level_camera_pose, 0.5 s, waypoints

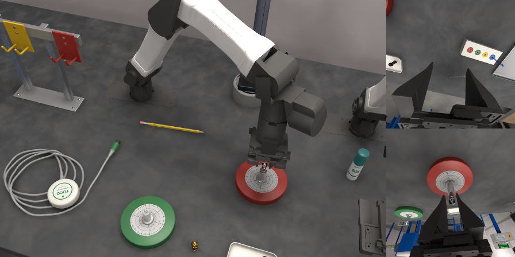R 147 755 519, -7 94 -33, 98 0 -20, 25. L 347 716 349, -2 100 3, 97 3 -22, 75. Camera 827, -1 77 64, 100 2 0
R537689380493594467598500480025 L587679337498600503597503478075

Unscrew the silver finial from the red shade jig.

R538688379472594482555500416012
